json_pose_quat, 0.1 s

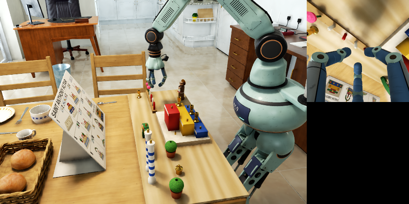R 427 -231 147, 0 1 -100, -14 99 1, 31, tips 0 -24 146, 20 11 146, -21 12 146. Base. Camera 636 922 663, -15 -87 -47, -98 18 -2
{"arm": {"position": [0.427, -0.231, 0.147], "rotation": [0.000, 0.071, -0.997, -0.006], "gripper": 0.031, "thumb": [0.000, -0.024, 0.146], "index": [0.020, 0.011, 0.146], "middle": [-0.021, 0.012, 0.146]}, "base": [0.000, 0.000, 0.000]}

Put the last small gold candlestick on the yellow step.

{"arm": {"position": [0.452, -0.277, 0.136], "rotation": [-0.002, -0.005, -1.000, -0.002], "index": [0.020, 0.012, 0.146]}}
